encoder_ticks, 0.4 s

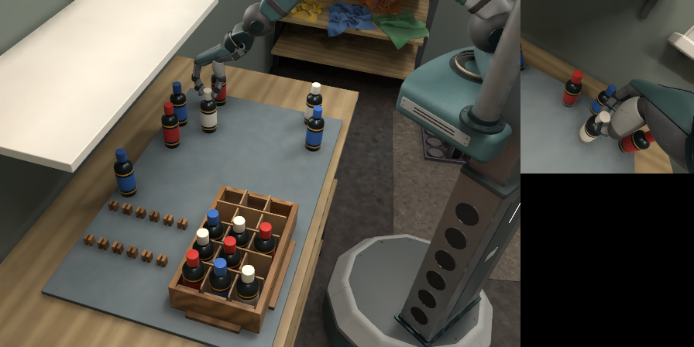R joints -43 46 95 0 19, 517 457 936, -10 18 -98, 89 46 0, 19, tips 15 28 124, 21 62 125, 4 62 125. Torso joints 698. Base. Camera -409 1058 1690, 55 -47 -69, -62 -78 4
1562,2572,3131,2050,2269,19,15,28,124,21,62,125,4,62,125,698,0,0,2048

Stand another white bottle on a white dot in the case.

1563,2573,3132,2048,2268,2,16,36,122,21,59,124,4,59,124,698,0,0,2048
